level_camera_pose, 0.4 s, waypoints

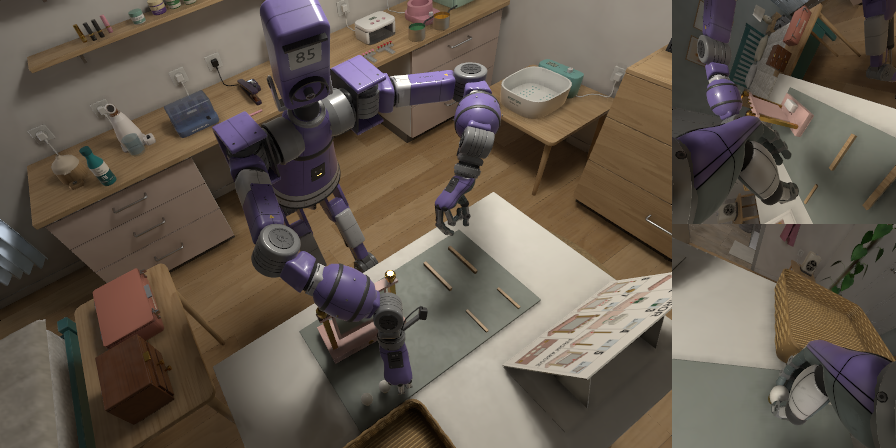R 11 1039 371, -1 98 21, 6 21 -98, 20, tips 16 30 124, 23 65 125, 6 65 125, -10 40 58. L 196 855 685, 24 88 -40, 91 -7 40, 34, tips 15 -22 125, 24 -71 126, 7 -71 125, -10 -40 66. Base. Camera 1087, -12 75 65, 99 15 0
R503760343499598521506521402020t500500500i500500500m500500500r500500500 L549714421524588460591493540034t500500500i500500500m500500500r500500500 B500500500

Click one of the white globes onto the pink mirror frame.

R501741347502598519492519402006t502519494i499491497m500490497r500501499 Lr500499500
